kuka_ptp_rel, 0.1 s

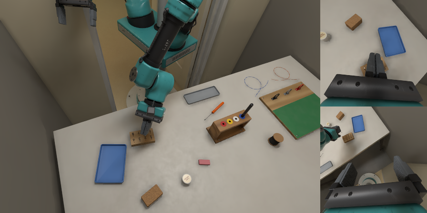R joints -47 29 109 -32 22 -158, 531 170 351, 42 46 -79, 75 -67 1, 94. L joints 25 24 116 35 -24 135, 542 558 115, 66 37 -66, 49 -87 0, 1. Camera 730 805 739, -40 -39 -83, -75 66 6

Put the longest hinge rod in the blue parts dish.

L: GRIP(0.0)
